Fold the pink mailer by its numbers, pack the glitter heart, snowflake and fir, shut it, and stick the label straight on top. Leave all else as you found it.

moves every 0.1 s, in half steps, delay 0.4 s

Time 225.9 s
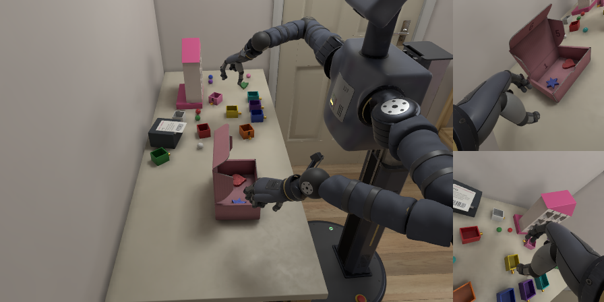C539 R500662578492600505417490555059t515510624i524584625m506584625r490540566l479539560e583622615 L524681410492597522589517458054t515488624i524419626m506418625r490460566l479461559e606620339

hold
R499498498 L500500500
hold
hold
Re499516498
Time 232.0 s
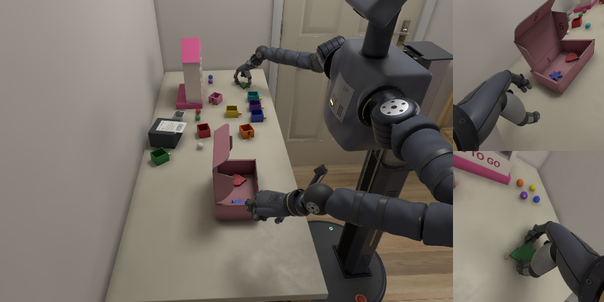C539 R515713666500600500419500558057t515510624i524581625m506583625r490540566l479539560e599657606 L524684404492597523589518458054t515488624i524419626m506418625r490460566l479461559e612618339

Rt500505500i500495500m500495500
Rt500505500i500494500m500495500
Rt500501500i499494500m500501500
Ri499494500m500501500
Ri499493500
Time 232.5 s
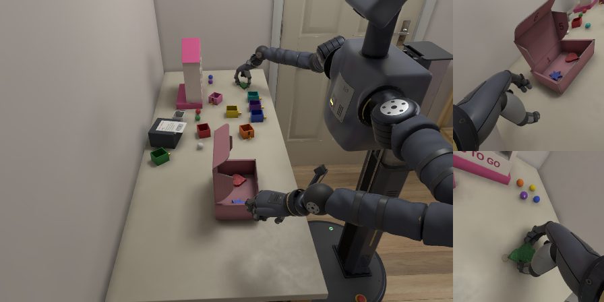C539 R515713666500600500419500558046t515514624i524575626m506574625r490540566l479539560e599657606 L524684404492597523589518458054t515488624i524419626m506418625r490460566l479461559e612618339

Ri500493499
Ri500492499
Rt500501500i500492499
hold
R502504499i499493500
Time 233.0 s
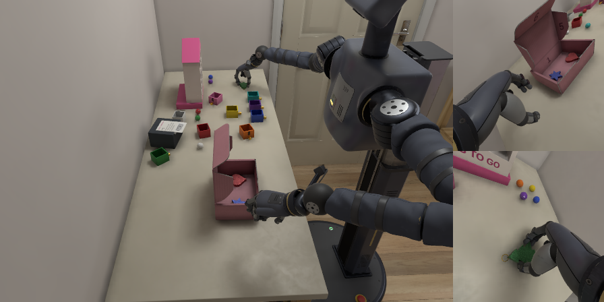C539 R515713666499600500419499558042t515514625i524569626m506574625r490540566l479539560e599657606 L524684404492597523589518458054t515488624i524419626m506418625r490460566l479461559e612618339

hold
Ri499492499
Ri499490499
Ri499490499
Rt501506499i499495498m500499499
